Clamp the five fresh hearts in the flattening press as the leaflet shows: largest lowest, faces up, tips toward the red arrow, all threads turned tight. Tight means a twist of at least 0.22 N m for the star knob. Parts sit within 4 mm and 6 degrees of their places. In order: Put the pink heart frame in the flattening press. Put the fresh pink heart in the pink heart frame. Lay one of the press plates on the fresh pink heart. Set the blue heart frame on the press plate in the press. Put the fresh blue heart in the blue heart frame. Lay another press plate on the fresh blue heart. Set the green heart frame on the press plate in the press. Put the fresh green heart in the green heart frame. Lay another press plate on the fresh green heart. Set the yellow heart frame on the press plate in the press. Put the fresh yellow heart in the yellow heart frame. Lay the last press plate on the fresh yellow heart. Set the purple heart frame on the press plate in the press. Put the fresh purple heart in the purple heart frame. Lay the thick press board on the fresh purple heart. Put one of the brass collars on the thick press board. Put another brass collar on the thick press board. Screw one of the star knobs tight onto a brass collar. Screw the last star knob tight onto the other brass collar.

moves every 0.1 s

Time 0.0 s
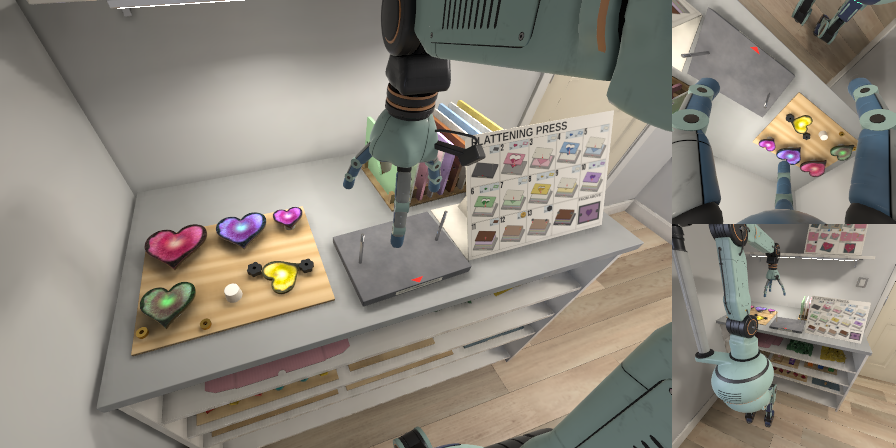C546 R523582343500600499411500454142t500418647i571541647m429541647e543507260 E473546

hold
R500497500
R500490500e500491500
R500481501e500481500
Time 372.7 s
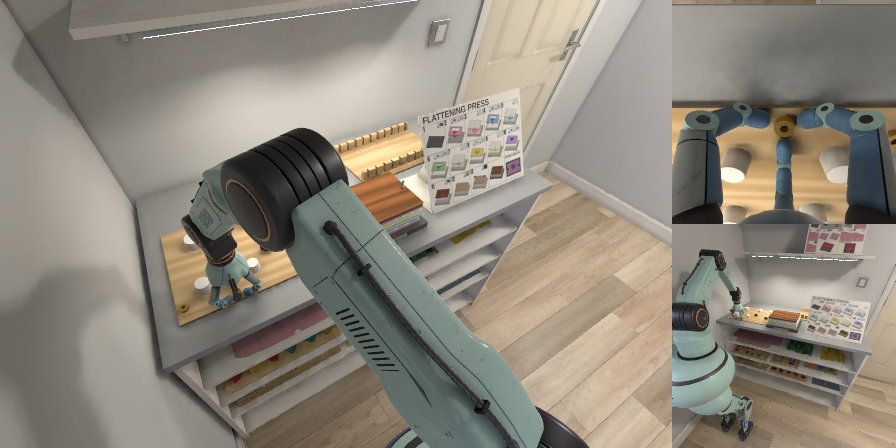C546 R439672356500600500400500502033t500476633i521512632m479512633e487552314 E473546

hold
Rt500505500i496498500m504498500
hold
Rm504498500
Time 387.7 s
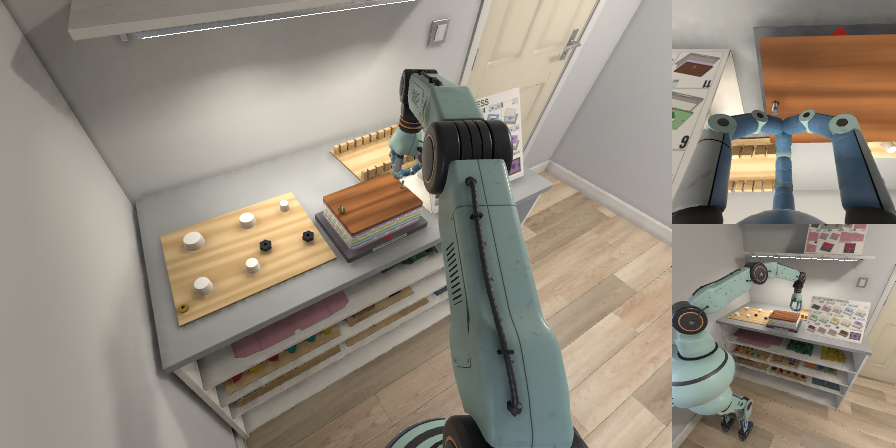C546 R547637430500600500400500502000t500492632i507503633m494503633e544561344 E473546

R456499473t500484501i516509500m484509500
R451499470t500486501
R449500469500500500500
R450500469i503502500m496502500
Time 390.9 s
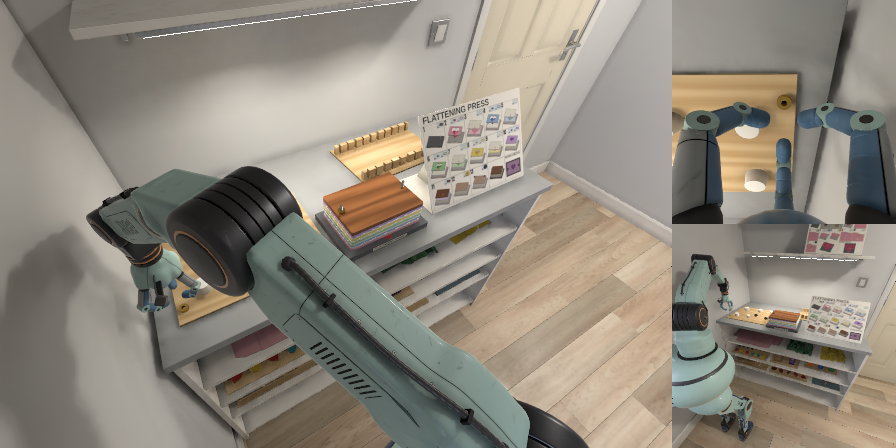C546 R409659346500600501400500502033t500475633i521512632m479512633e475558305 E473546

R501521500499500501500
R500517500
R500515499
R500515499
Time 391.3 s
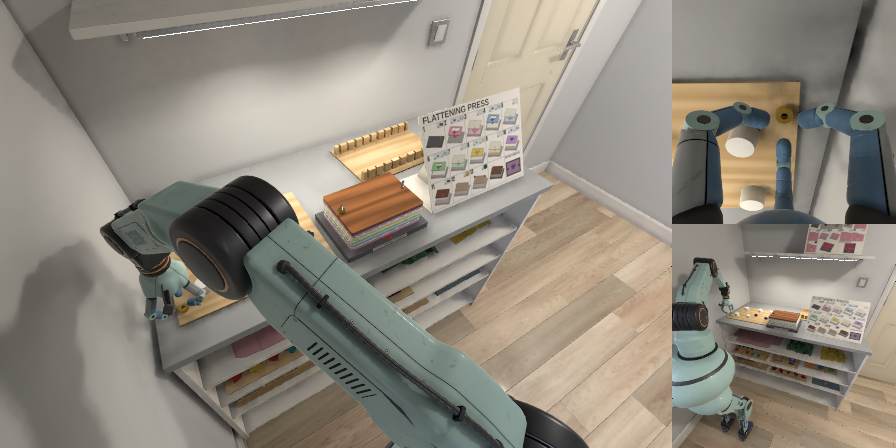C546 R409667346499600500400499502033t500475633i521512632m479512633e474562306 E473546

R500515500
R500513501
R500508500
hold
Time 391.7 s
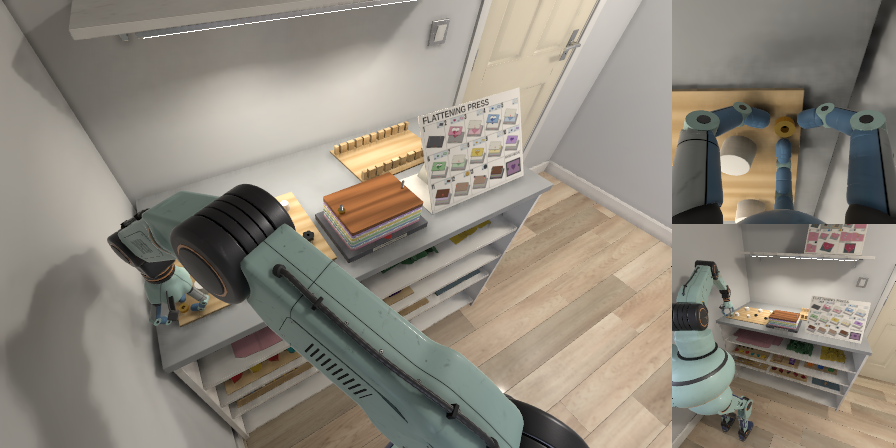C546 R409672346500600500400500502033t500475633i521512632m479512633e473565307 E473546

hold
Rt500505500i496498500m505498500
hold
Ri496498500m505498500
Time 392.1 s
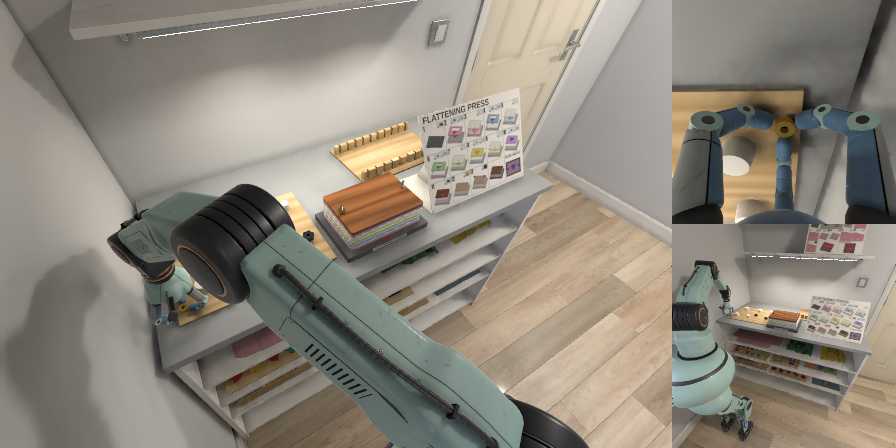C546 R409672346499600500400499502025t500479633i518511633m482510633e473565307 E473546

Rt500503500i496498500m505497500
Rt500503500i496498500m504497500
Rt500503500i496498500m504497500
Rt500504500i496497500m505497500
Rt500500499i498499498m502499498
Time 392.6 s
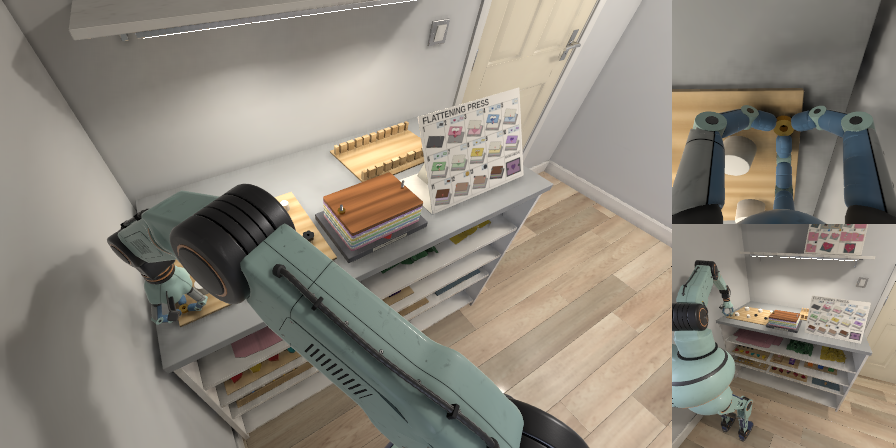C546 R409672346499600500400499502017t500482633i515509634m487508634e473565307 E473546

Rt500502498i496498497m505498497
Rt500504496i493496494m507496494
R500496500
R500487500i494496496
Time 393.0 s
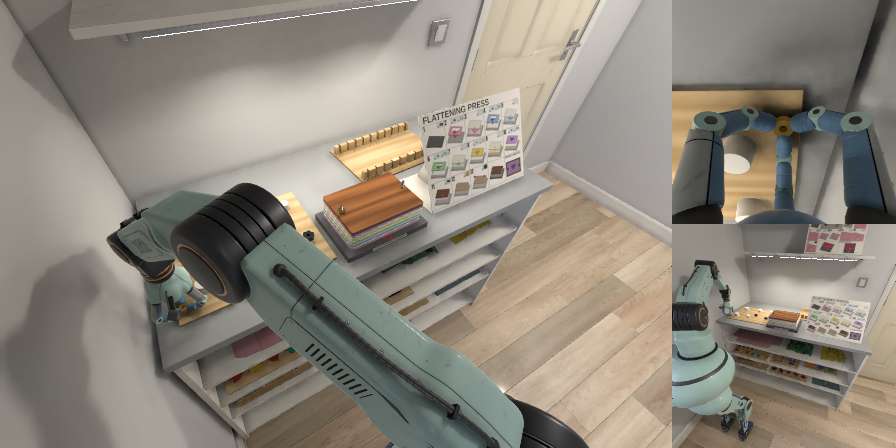C546 R409671346499600500400499502016t500482632i514508632m488507632e473564307 E473546

R504481502501499500500
R509480504
R518477510500499500500
R531474518499498501500
